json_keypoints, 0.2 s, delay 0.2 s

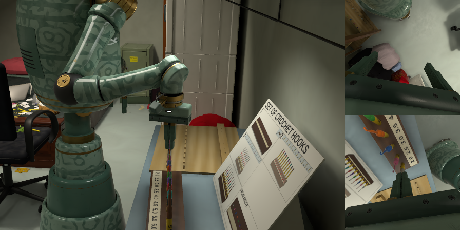R 43 -519 140, 0 1 -100, -60 80 0, 1. L 300 211 20, 0 0 -100, 0 100 0, 110. Base. Camera -597 -1326 566, 59 74 -31, 78 -62 2
{"right": {"points": [42.3, -519.2, 260.2, 48.8, -526.8, 140.2, 36.3, -510.2, 140.2]}, "left": {"points": [300.0, 210.6, 139.8, 299.9, 275.6, 19.8, 299.9, 145.6, 19.7]}, "base": [0.0, 0.0, 0.000]}

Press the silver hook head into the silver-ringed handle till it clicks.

{"right": {"points": [42.5, -519.3, 255.8, 54.1, -533.7, 135.7, 31.3, -503.6, 135.9]}, "left": {"points": [300.1, 210.7, 139.6, 300.0, 275.8, 19.6, 300.0, 145.8, 19.6]}, "base": [0.0, 0.1, 0.000]}
